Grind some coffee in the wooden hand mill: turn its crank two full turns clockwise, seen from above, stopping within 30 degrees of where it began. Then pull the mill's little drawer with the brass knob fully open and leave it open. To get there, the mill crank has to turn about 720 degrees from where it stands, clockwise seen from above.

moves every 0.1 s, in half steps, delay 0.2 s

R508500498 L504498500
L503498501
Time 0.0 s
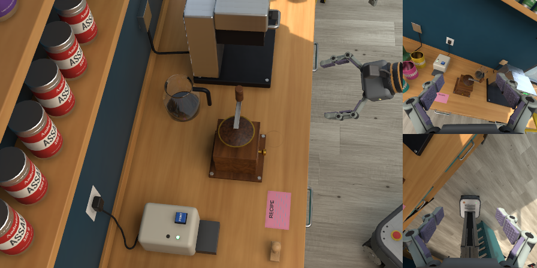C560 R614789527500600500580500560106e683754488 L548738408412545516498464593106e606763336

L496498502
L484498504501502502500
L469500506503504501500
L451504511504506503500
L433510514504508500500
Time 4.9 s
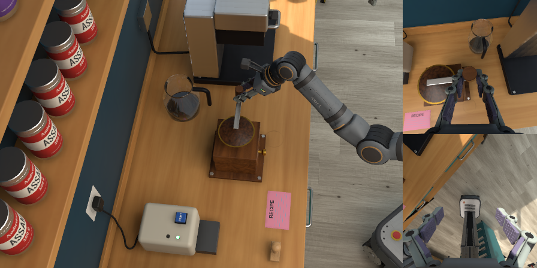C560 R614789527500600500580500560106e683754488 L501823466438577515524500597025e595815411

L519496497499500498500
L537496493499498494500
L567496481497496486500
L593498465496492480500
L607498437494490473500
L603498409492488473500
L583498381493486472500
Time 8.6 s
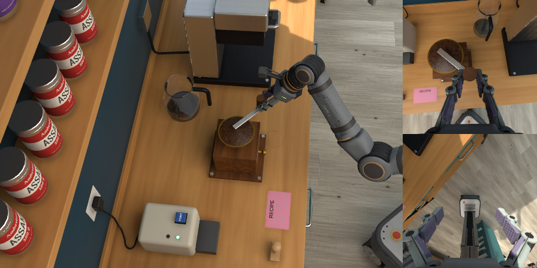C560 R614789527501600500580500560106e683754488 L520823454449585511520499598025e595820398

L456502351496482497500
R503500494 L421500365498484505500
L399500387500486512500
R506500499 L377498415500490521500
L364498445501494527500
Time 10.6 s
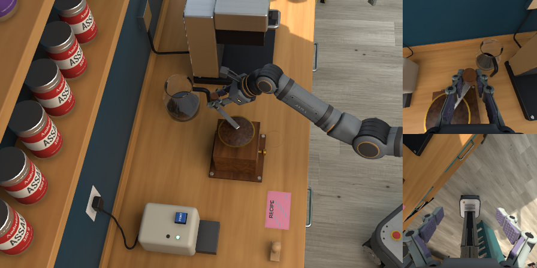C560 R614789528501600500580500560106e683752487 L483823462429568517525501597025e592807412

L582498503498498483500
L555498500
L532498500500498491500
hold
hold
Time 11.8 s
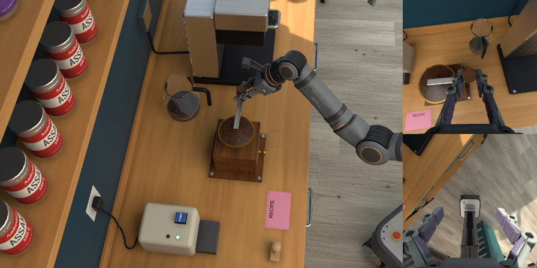C560 R614789527501600500580500560106e683754488 L502823466438577515525501597025e595815412

hold
L504496500
hold
hold
hold
R510500497 L504496500500500500530
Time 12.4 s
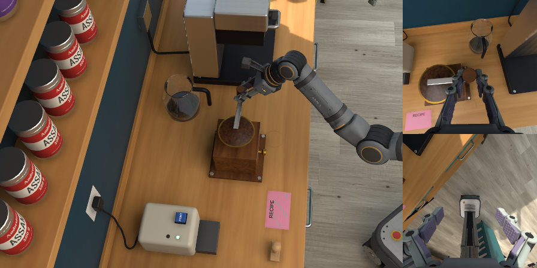C560 R614789527500600500580500560106e683755488 L502823466438577515525501597025e595815411

hold
hold
hold
hold
hold
hold
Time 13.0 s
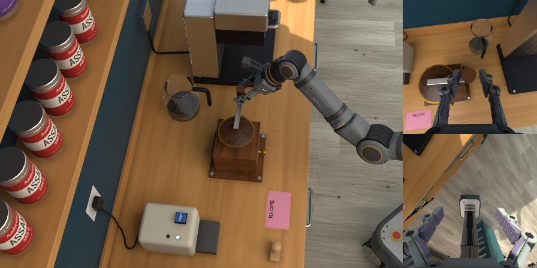C560 R614789527500600500580500560106e683755488 L502823466438577515525501597049e595814412

hold
L508498498
L522496495502498499500
L538496490
L558496477
L570500461500498500500
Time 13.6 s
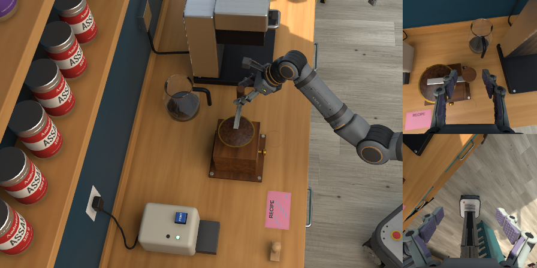C560 R614789527500600500580500560106e683754488 L502823466438577515525501597055e595815411

L581512439500496500500
L584526424500494500500
L582548413500492500500
L574564411499492498500
L563584415499492498500
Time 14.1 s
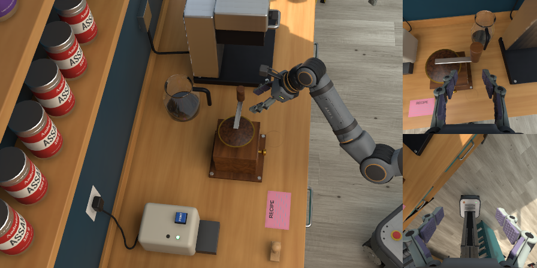C560 R614789527500600500580500560106e683754488 L514823459437576515523500597055e597824398

L552596424499492498500
L536610437499492498500
L525614450499492498500
L510608465
L504596477
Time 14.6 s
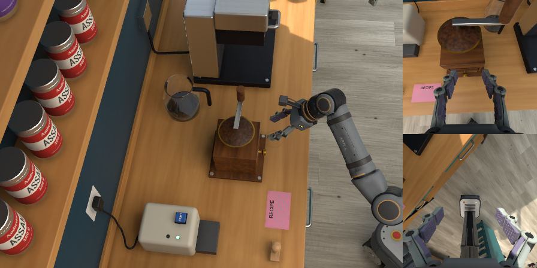C560 R614789527500600500580500560106e683754488 L527841441436576511517500599055e601826368

L499574489
L499554494500498500500
L501530497
hold
hold
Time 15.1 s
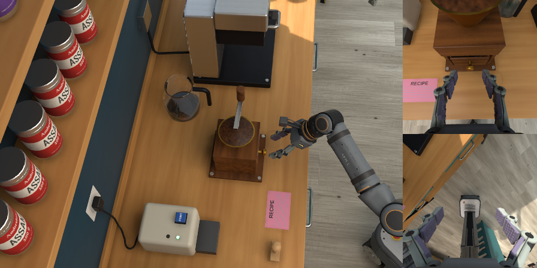C560 R614789527500600500580500560106e683754488 L528860437436577509514501599055e606829363

hold
L502500499
L489512501
L477526504502500499488
L469536506
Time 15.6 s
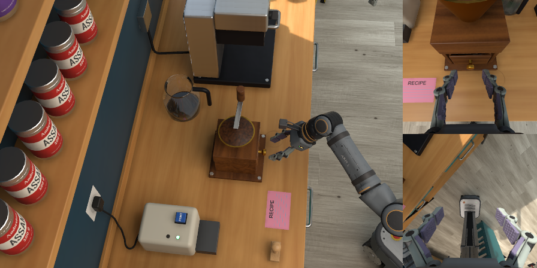C560 R614789527500600500580500560106e683754488 L527862437436577508513501599055e607831364

L469536506501502502482
L477532504
L483522502
L491512500500500500500
hold
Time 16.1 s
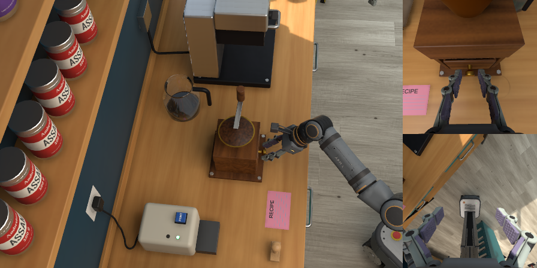C560 R614789527500600500580500560106e683754488 L521869438436577509514500599037e608834369

hold
L502496499501500502472
hold
L504496498
L504496500500500500500
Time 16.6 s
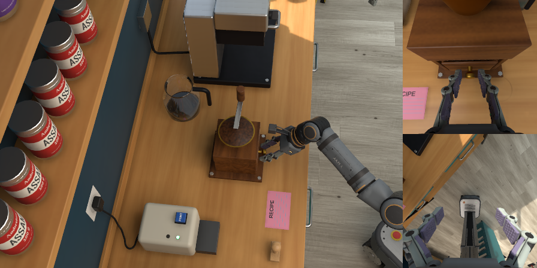C560 R614789527500600500580500560106e683754488 L520871438437577509514500599037e609835370

hold
hold
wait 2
L512498498
L525498495
L542496493
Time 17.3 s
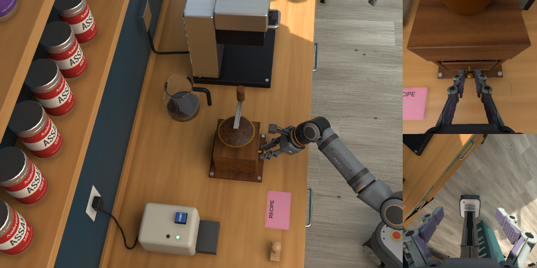C560 R614789527500600500580500560106e683754488 L520871438436577509514500599020e609835370

L556496490
L567496488
L574496489
L574496489
L569496489
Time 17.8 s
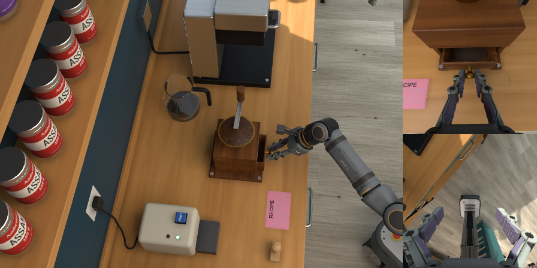C560 R614789527500600500580500560106e683754488 L526871437436576509514500599020e611834365

L559496490
L548496492
L537496493
L528496493
L522496495
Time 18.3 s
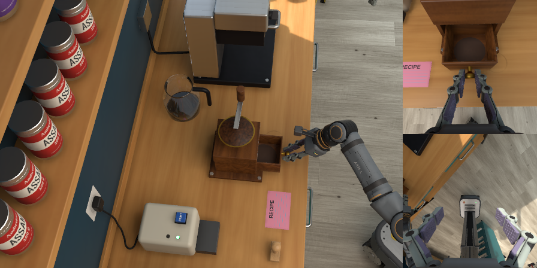C560 R614789527500600500580500560106e683754488 L539871435436576509514500599020e614833357

L518496495
L516496496
hold
hold
hold
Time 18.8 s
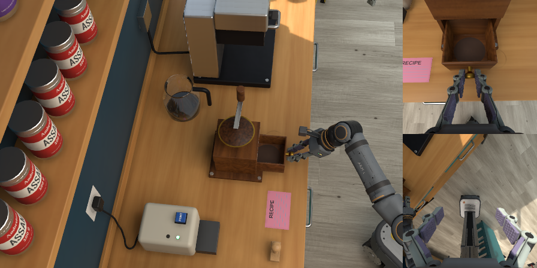C560 R613789527501600500580500560106e683754488 L542871435436576509514500599020e614833356

hold
L511496496499500498540
L507494496499500498540
L513486495499500498540
L516472496500498500538
L523454496501494497500
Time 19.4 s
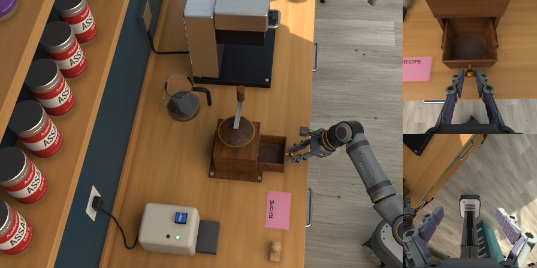C560 R614789527500600500580500560106e683754488 L544870435436576509514500599030e615833355

L530438497500488496500
L531424494501476493500
Re502498499 L531418494500468491500
L524420494500464488500
L518426495499464489500
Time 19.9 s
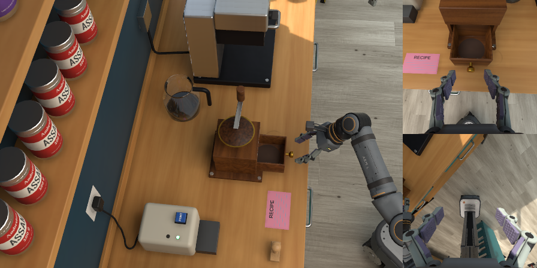C560 R614789527500600500580500560106e683755488 L548860434437578504506499600063e611829355

L513438495500472491500
L510450497499478494500
L505466497
hold
hold
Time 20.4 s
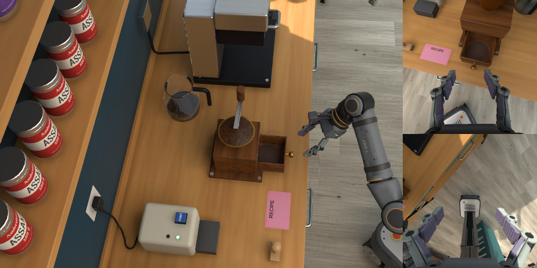C560 R614789527500600500580500560106e683753487 L551847433443582492486500599063e608832366

hold
hold
hold
hold
hold
